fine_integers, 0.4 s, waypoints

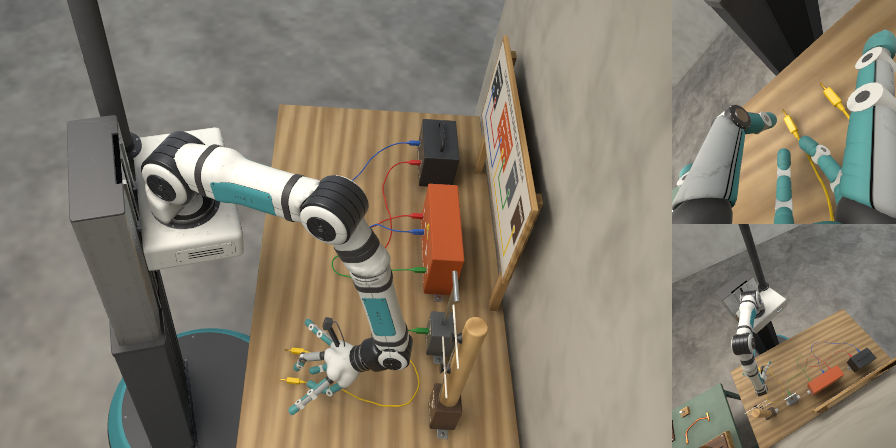R 270 -272 62, -69 27 -67, 62 -25 -75, 40, tips 0 -28 147, 112 -36 130, 16 22 146, -17 23 146, -113 -37 129. Base. Camera 85 -1006 1600, 18 59 -79, 97 -24 5
27005,-27156,6222,-19698,-13368,6032,3998,0,-2796,14658,11150,-3607,13050,1637,2242,14624,-1663,2284,14647,-11300,-3680,12889,0,0,0

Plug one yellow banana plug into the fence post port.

25342,-26293,4386,-19401,-13596,6225,4005,0,-2753,14657,11342,-3675,12849,1617,2202,14658,-1614,2228,14649,-11291,-3661,12935,10,-4,-1
